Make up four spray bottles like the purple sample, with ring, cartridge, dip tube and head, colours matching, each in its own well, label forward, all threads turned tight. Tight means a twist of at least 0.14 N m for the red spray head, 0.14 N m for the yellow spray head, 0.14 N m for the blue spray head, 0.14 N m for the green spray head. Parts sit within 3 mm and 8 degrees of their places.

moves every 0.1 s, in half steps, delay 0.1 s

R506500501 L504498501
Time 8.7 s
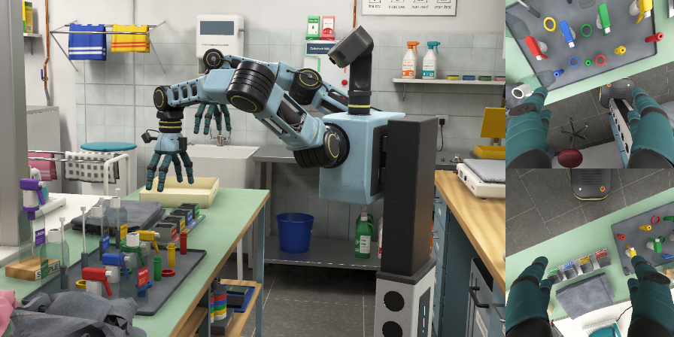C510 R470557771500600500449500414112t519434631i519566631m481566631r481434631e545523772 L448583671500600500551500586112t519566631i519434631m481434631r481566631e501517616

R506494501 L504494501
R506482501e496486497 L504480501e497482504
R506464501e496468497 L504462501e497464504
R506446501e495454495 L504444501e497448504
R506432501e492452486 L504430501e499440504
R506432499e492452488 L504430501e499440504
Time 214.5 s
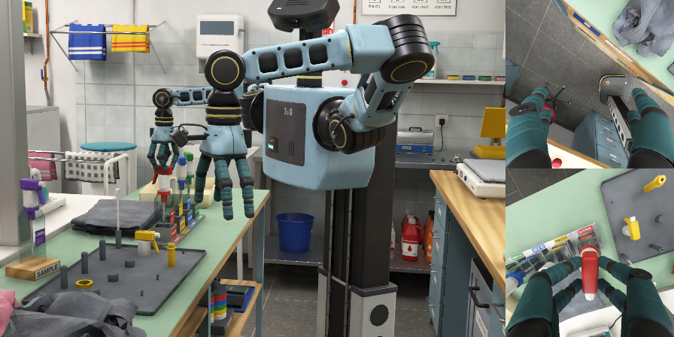C510 R431589772499600499442499418017t519484630i519517631m481517630r481483630e507528761 L488562518500600500458500591112t519566631i519434631m481434631r481566631e563497530

R502502500500616500500
R502500500500580502500
hold
hold
R502500500498506500500
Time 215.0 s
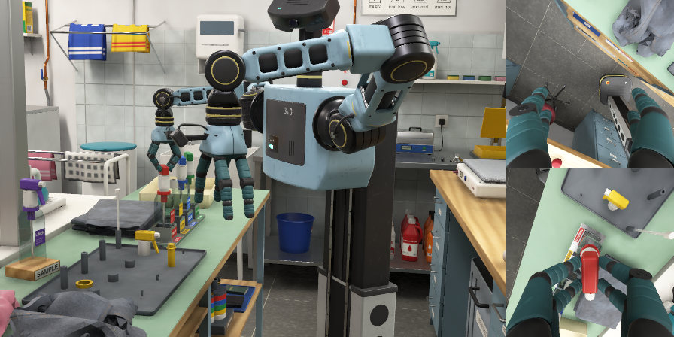C510 R431589772498600500405498467017t519484630i519517631m481517630r481483630e507527761 L488562518500600500458500591112t519566631i519434631m481434631r481566631e563497530

hold
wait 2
Rt500514495i500476489m500478490r500522490
R502496500t500505498i500492497m500492497r500508497
R500482498t500499500i500501500m500501500r500499500
R496466491500498500500t500497500i500503500m500503500r500497500
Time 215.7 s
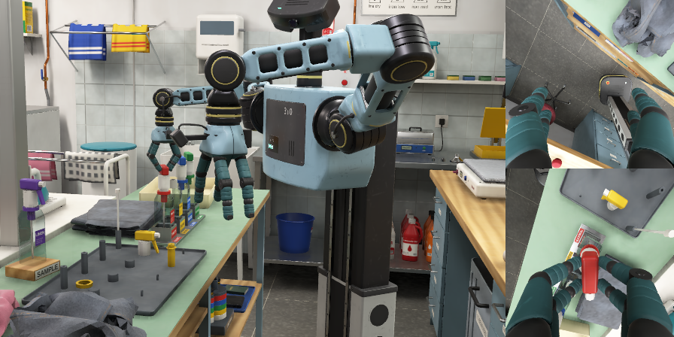C510 R431589772499600499405499469019t519483630i519518631m481518630r481483630e507527761 L488562518500600500458500591112t519566631i519434631m481434631r481566631e563497530

R478452465502488500500t500495500i500505500m500505500r500495500
R461448436500478500500t500482500i500518500m500518500r500482500e465504500
R442466406500466500500t500480500i500519500m500519500r500480500e443514500
R431492386500460500500t500485500i500515500m500515500r500484500
R429522377500456500500t500494501i500507500m500507500r500492500
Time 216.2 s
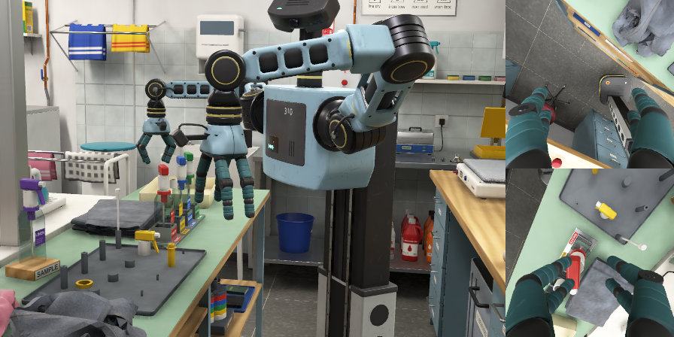C510 R424581762499600499410499457053t519465630i519534631m481534631r481466631e503527761 L488562518500600500458500591112t519566631i519434631m481434631r481566631e563497530

R431544376500456500500
R438560375500456500500
R442566375500458502500
R448570375500458502500
R450572373498458502500
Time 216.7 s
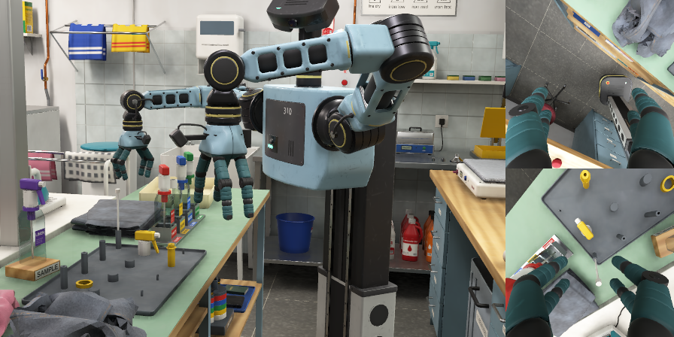C510 R410591738500600500426500433060t519462631i519538631m481538631r481462631e486530758 L488562518500600500458500591112t519566631i519434631m481434631r481566631e563497530

R454574372498458500500
R456574372500458500500
R461576371500458502500
R465574370500458502500
R469574368500458502500
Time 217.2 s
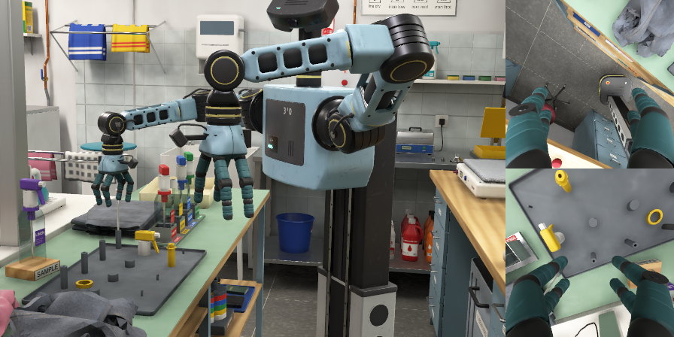C510 R401606712501600500449500414060t519462631i519538631m481538631r481462631e468538751 L488562518500600500458500591112t519566631i519434631m481434631r481566631e564497530

R471574369500458502500
R474574367500458502500
R478574366500458502500e431546410
R482574365500460502500e436544403
R484574367500460502500
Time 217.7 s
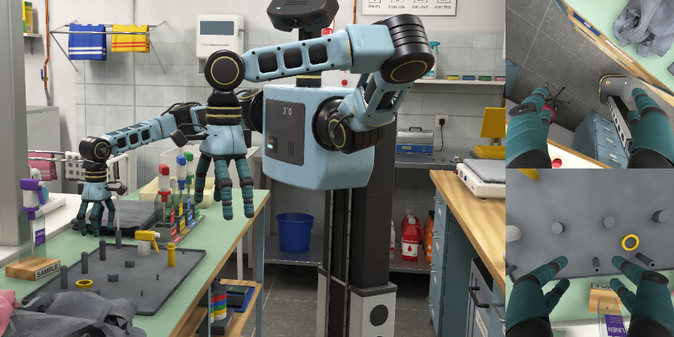C510 R395621686501600500475500403060t519462631i519538631m481538631r481462631e453548736 L488562518500600500458500591112t519566631i519434631m481434631r481566631e564497530

R487576372500462502500
R491578382500464502500
R495576414500474502500
R499570449500484502500
R502552478
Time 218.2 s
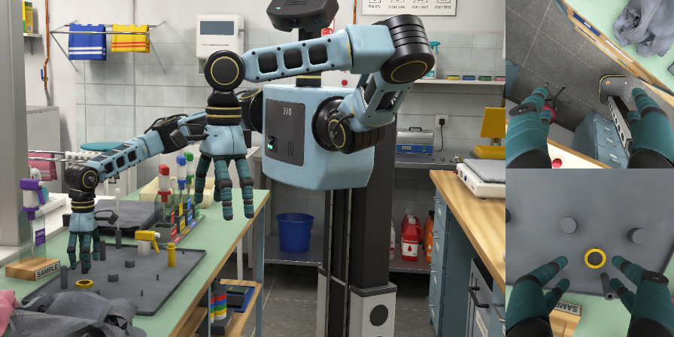C510 R393636663501600501498501400060t519462631i519538631m481538631r481462631e444557716 L488562518500600500458500591112t519566631i519434631m481434631r481566631e564497530

R501534494
hold
hold
hold
hold
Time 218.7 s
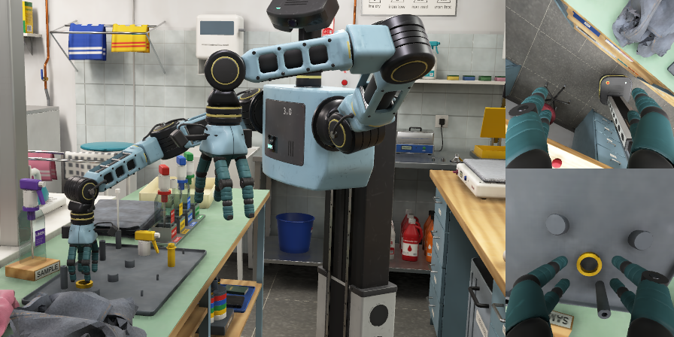C510 R392642661501600500500500400060t519462631i519538631m481538631r481462631e444560711 L488562518500600500458500591112t519566631i519434631m481434631r481566631e564497530

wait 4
R502498502
hold
hold
R502512502t500512500i500488500m500488500r500512500
R502526502
R502536502t500512500i500488500m500488500r500512500
R502534502t500513500i500488500m500488500r500512500
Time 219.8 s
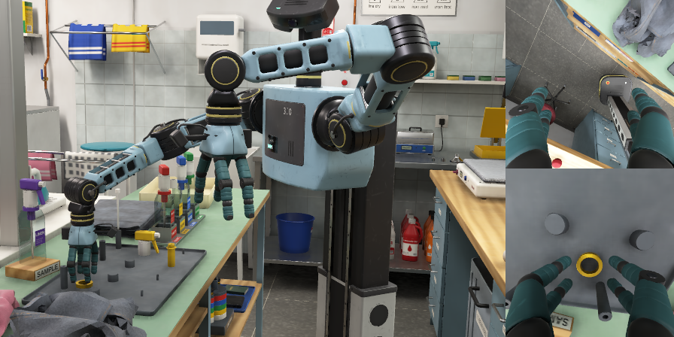C510 R392644661500600500500500400045t519470632i519531631m481531631r481468631e444561711 L488562518500600500458500591112t519566631i519434631m481434631r481566631e564497530

R502524502500498502500t500509500i500488500m500488500r500512500
Ri500494499m500494500r500507500
Rt500500499i500499499m500501500r500505500
R502504502500500500500t500505498i500495498m500496498r500504498
R502504502t500507498i500491498m500492498r500506498
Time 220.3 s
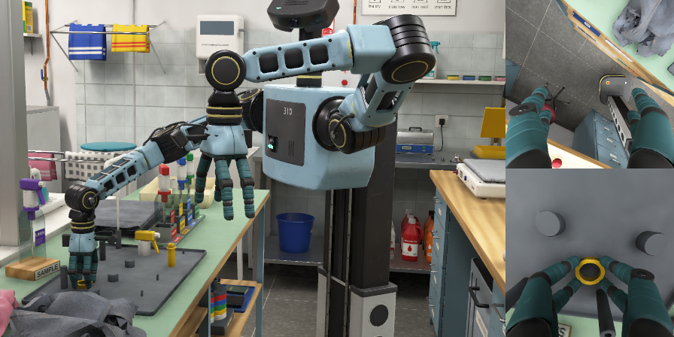C510 R392648661500600500501500400026t519479632i519522631m481522631r481479631e444562709 L489562518500600500458500591112t519566631i519434631m481434631r481566631e564497530

Rm500491498
R502500502
R502486502m500493498
R502466502r500506498
R502432502
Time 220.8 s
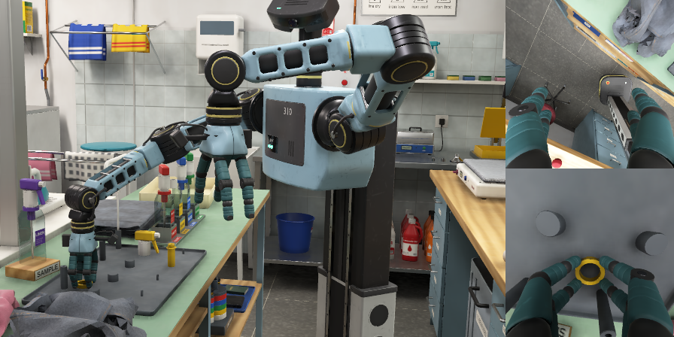C510 R392647661500600500501500400024t519481631i519521631m481521631r481480631e444562709 L488562518500600500458500591112t519566631i519434631m481434631r481566631e564497530

R503402505
R509388520500496500500
R515388541498492498500
R523402573499488496500
R530418601499482494500
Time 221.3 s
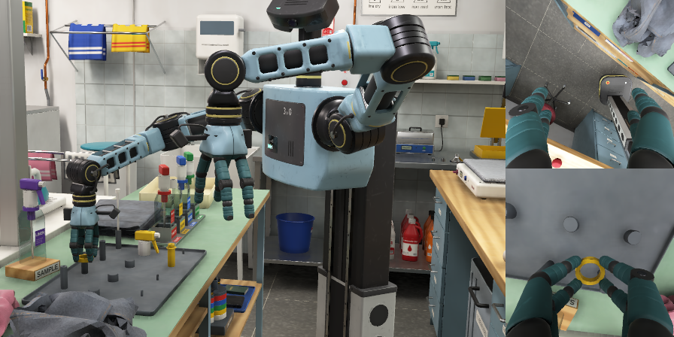C510 R393629665500600500503500400024t519481631i519521631m481521631r481480631e444555718 L488562518500600500458500591112t519566631i519434631m481434631r481566631e564497530

R537430621499478492500
R539436629499476492500
R541438632499476492500
R541438632499476492500
R543438632500476490500
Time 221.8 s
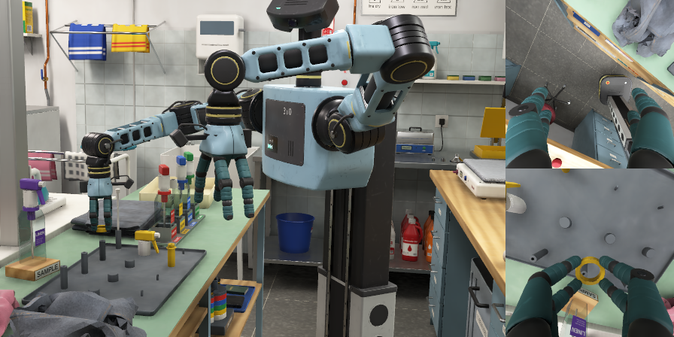C510 R400615688503600499518498402024t519481631i519521631m481521631r481480631e454547737 L488562518500600500458500591112t519566631i519434631m481434631r481566631e564497530

R543438632500476490500
R543438632500476490500
R541436632499476492500
R541436632499476492500
R541436632501476492500
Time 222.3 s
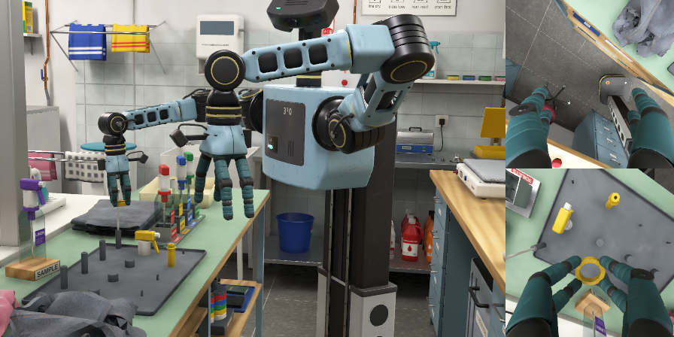C510 R408603714509600499533497406024t519481631i519521631m481521631r481480631e468538750 L488562518500600500458500591112t519566631i519434631m481434631r481566631e564497530

R543436632501476492500
R543438632501476492500e562480528
R541438632501476492500e559488523
R541438632501476492500e552490518
R543440630501474492500
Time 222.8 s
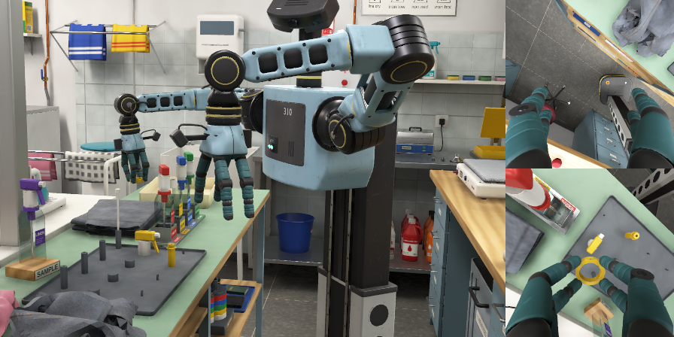C510 R416591739513599501548495412024t519481631i519521631m481521631r481480631e482532757 L488562518500600500458500591112t519566631i519434631m481434631r481566631e564497530

R543444632503474492500
R545456634503474492500
R546470639504474491500
R547480641504474491500
R547486643503474492500
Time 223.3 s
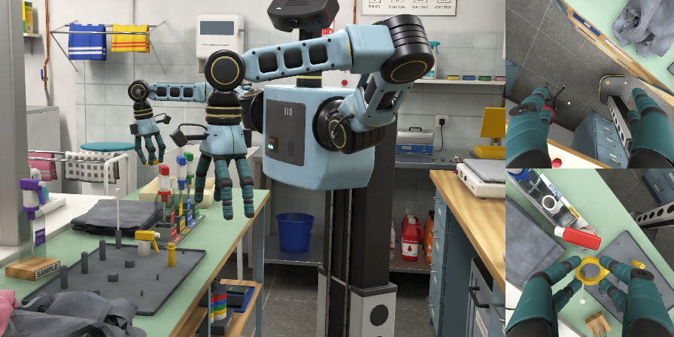C510 R424582766517598505562493422024t519481631i519521631m481521631r481480631e490530759 L488562518500600500458500591112t519566631i519434631m481434631r481566631e563497530

R545500642505474493500
R544516636505474493500
R538544615505478495500e500508500
R530568589505484497500
R520576557504490499500
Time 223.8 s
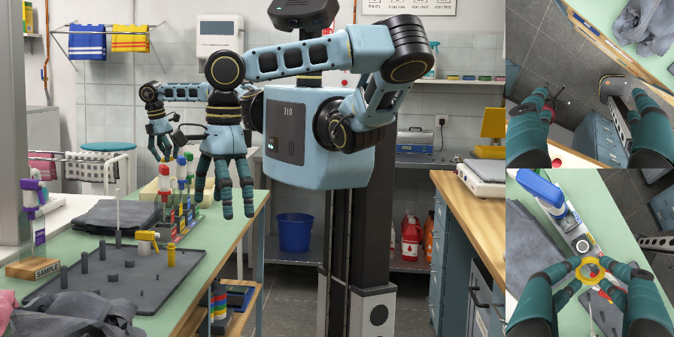C510 R431585792521597509574491433024t519481631i519521631m481521631r481480631e492528760 L488562518500600500458500591112t519566631i519434631m481434631r481566631e563497530

R513572529
R508550512
R506530503
hold
hold
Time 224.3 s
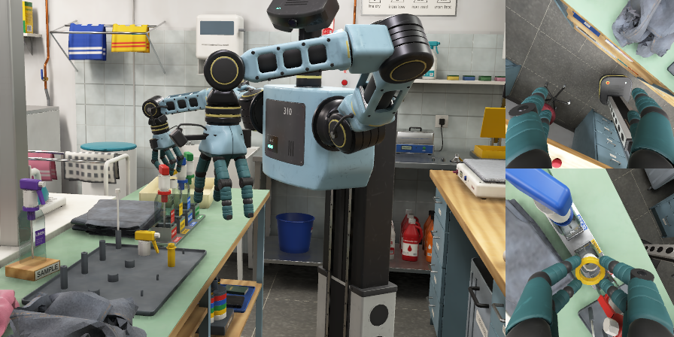C510 R433596797521597511576491435024t519481631i519521631m481521631r481480631e490530760 L488562518500600500458500591112t519566631i519434631m481434631r481566631e563497530

hold
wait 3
R503498496
hold
hold
hold
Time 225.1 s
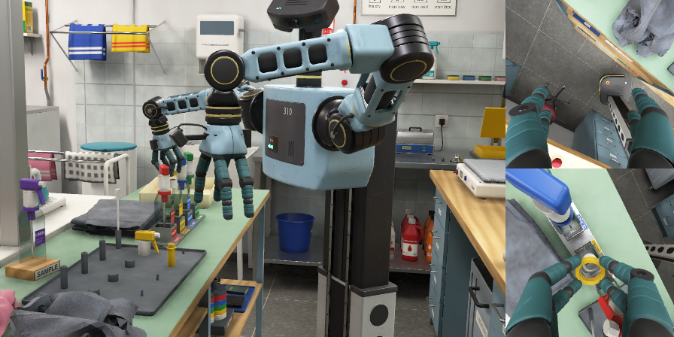C510 R433597797521597512576491435024t519481631i519521631m481521631r481480631e491530760 L488562518500600500458500591112t519566631i519434631m481434631r481566631e563497530

R502510498501500496500
R502520498503500494500
R502524498t499505499i501492498m501492498r501505499
R504520501502502498500
R509510504502512502500
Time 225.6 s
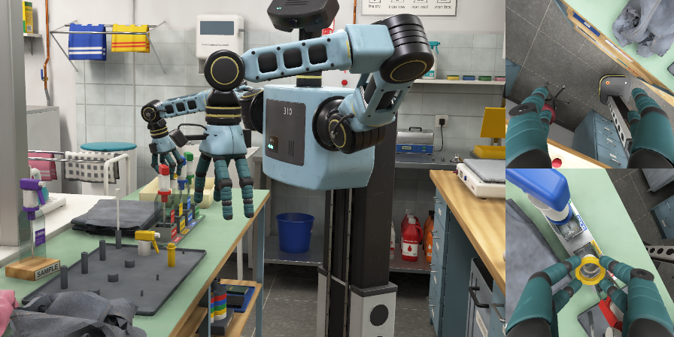C510 R433600797523596513576490435024t519481631i519521631m481521631r481480631e489531759 L488562518500600500458500591112t519566631i519434631m481434631r481566631e563497530

R517504507502526509500
R519502508497534518500
R517502507491538527500
R511504504486540534500
R509508504486540534500e547508509
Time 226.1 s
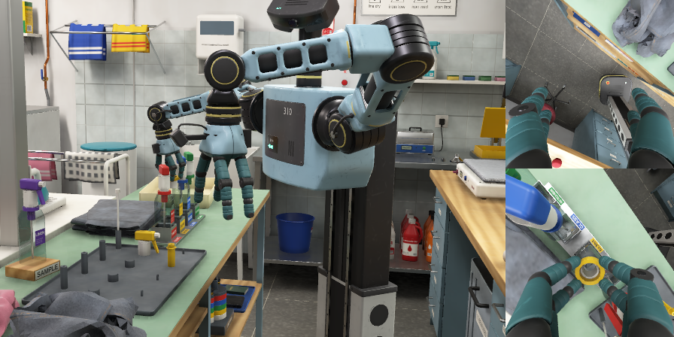C510 R435601798516599507563496423024t519480632i519520631m481521631r481480631e492530760 L488562518500600500458500591112t519566631i519434631m481434631r481566631e563497530

R506522501489530524500
R504534499
R502534498
R500526498
R500514498500500502500
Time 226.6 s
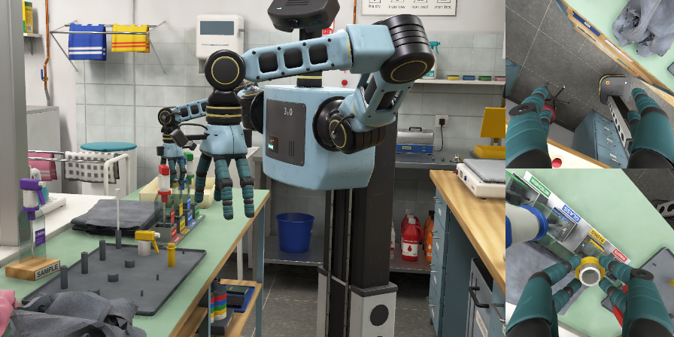C510 R435606798503600500551498414024t519480632i519520631m481521631r481480631e498532761 L488562518500600500458500591112t519566631i519434631m481434631r481566631e563497530

R502506498
hold
hold
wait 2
R502498500t500503499i500496499m500496499r500503499
R502494500t500499500i500499500m500499500r500499500
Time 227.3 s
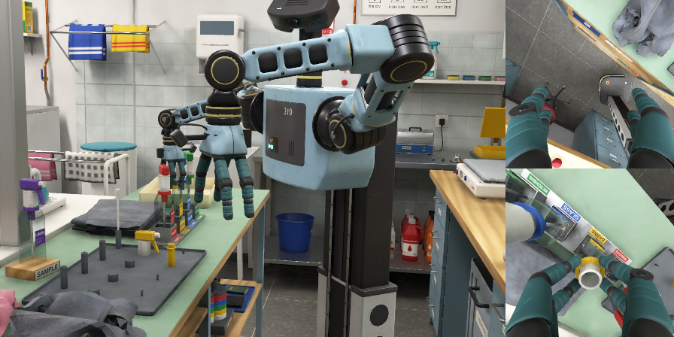C510 R435608798503600500551499414024t519480632i519520631m481521631r481480631e498532761 L488562518500600500458500591112t519566631i519434631m481434631r481566631e563497530

R502482500t500498500i500502500m500502500r500498500
R504464499t500496500i500504500m500504500r500496500
R504434499t500489500i500511500m500511500r500490500
R505406497t500487499i500513499m500514499r500487499
R505390485500502500500t500491499i500509499m500508500r500491500e522480500
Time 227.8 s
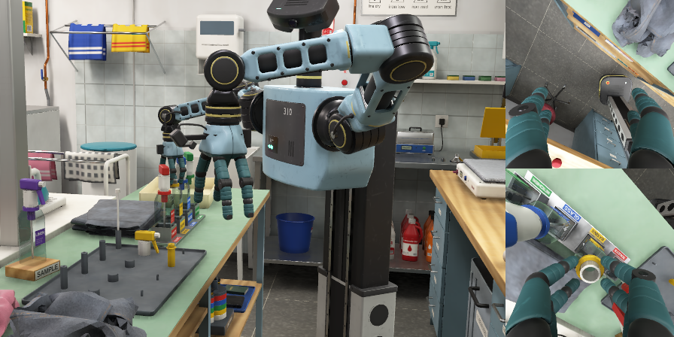C510 R435603798503600500551499414033t519475632i519524632m481525631r481476631e499531761 L488562518500600500458500591112t519566631i519434631m481434631r481566631e563497530

R505390464e529478499
R507408430500504500500t499500500i500501500e541480499
R509432398500506498500t500501500e545480498
R511458374500506498500e543484498
R511476360500508498500e539488497
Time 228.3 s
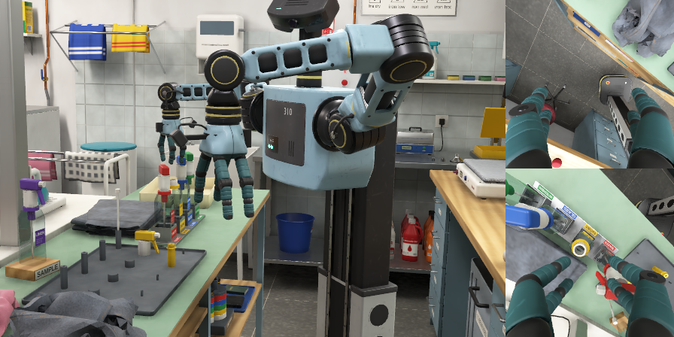C510 R435584789502600501549499413051t518466631i519533631m481534631r481467631e505527761 L488562518500600500458500591112t519566631i519434631m481434631r481566631e563497530

R512488356498508498500e533488496
R513496352498508498500e521494498
R513508354498508498500
R512520356
R511542362498506500500
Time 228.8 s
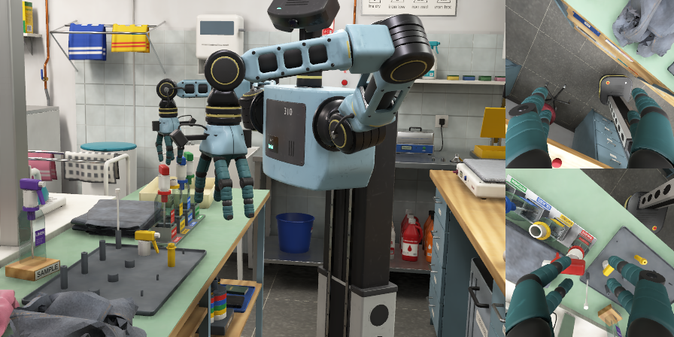C510 R437581761503600502544500410050t519467631i519533631m481533631r481467631e512524760 L488562518500600500458500591112t519566631i519434631m481434631r481566631e563497530

R510562370498506500500
R510580380498506500500e467512504
R510594388498506500500
R509600394498506500500
R509604396498506500500
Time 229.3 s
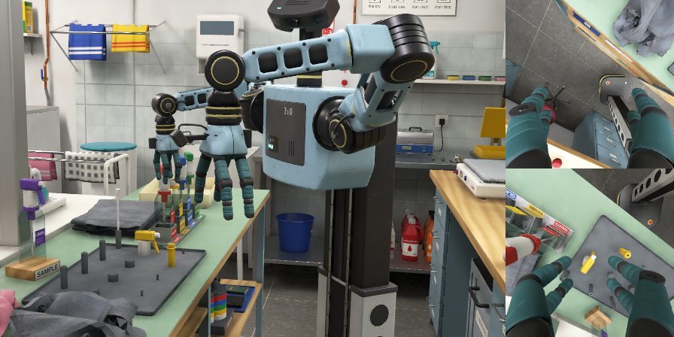C510 R438594736504600503541501409050t519467631i519533631m481533631r481467631e507525761 L488562518500600500458500591112t519566631i519434631m481434631r481566631e563497530

R509604398498506500500
R511606398498506500500
R510604400
R509598404498504500500
R509582418
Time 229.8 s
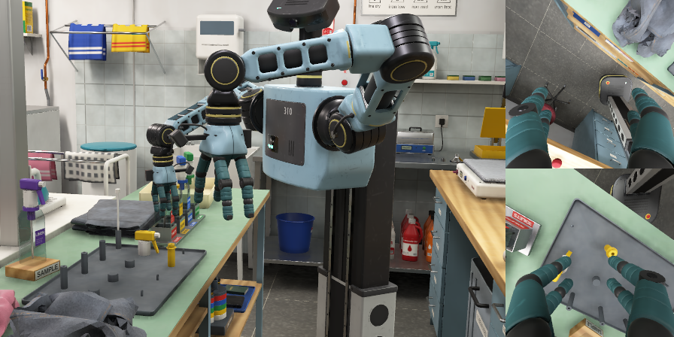C510 R439615716505600503537501407050t519467631i519533631m481533631r481467631e491529760 L488562518500600500458500591112t519566631i519434631m481434631r481566631e563497530

R508564436498504500500
R507540461
R504522478
R504510491
R503504496500500502500
